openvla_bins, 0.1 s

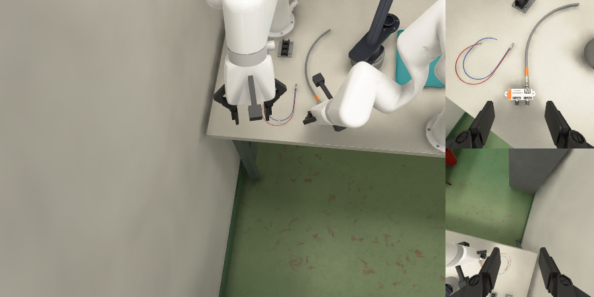R 62 -80 935, 10 67 74, -99 13 2, 60. L 299 -114 1256, -3 -11 99, 90 -43 -3, 76. Camera 1247, -19 -35 -92

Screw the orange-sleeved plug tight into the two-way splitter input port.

128 128 128 128 128 128 171 128 129 131 128 128 128 200
